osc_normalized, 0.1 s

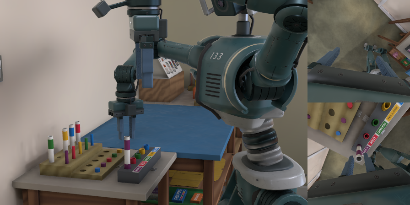R 357 -218 151, 0 0 -100, -92 -39 0, 30. L 358 402 436, 0 0 -100, 0 -100 0, 110. Base. Camera 451 1312 563, -12 -97 -19, -99 12 -1

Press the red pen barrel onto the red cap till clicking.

[0.052, -0.092, 0.064, 0.000, 0.000, 0.000, 0.39, 0.000, 0.000, 0.000, 0.000, 0.000, 0.000, -1.00, 0.000, 0.000, 0.000]
